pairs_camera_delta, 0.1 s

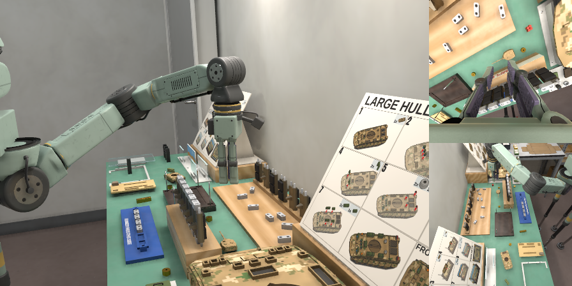R 38 75 996, 5 98 21, -23 22 -95, 28. Base. Camera 1275, -6 -97 -22

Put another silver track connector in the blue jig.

position x=+47 y=+25 z=-8 rotation rx=-0.3 ry=-9.3 rz=-2.8 | base forward=+0 left=+0 turn_left=+0.0
